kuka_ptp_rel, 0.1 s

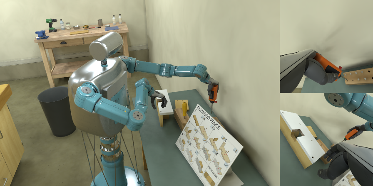R joints 70 -3 -81 112 35 -92 62, 338 144 185, 0 0 -100, 76 66 0, 40, tips 15 19 124, 21 75 125, 4 74 125. L joints 80 21 -55 60 23 -101 78, 661 298 241, 1 1 -100, -54 -84 -2, 34, tips 29 -21 124, 20 -72 126, 4 -67 125. Torso joints 331. Base. Camera 824 -1178 1055, -37 80 -47, 92 38 -8

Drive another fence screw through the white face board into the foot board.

R: GRIP(40.2)
L: PTP_REL {A1 1.47, A2 -2.73, A3 0.01, A4 -7.78, A5 -1.21, A6 2.11, A7 1.41}
L: GRIP(18.7)
